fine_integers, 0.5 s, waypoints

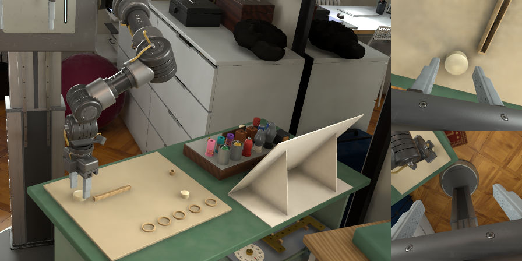R 383 -53 509, 0 0 -100, 0 -100 0, 110. L 465 78 41, 0 0 -100, 91 42 0, 54. Base. Camera 1734 -133 925, -82 36 -46, 34 93 12
38291,-5337,50870,-31412,-3,7,11000,46532,7845,4064,-16878,-26474,-5,5410,0,0,0

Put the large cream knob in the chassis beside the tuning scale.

38298,-5345,50867,-31411,-5,5,11000,46532,7802,2319,-16876,-26485,-7,5410,1,7,1
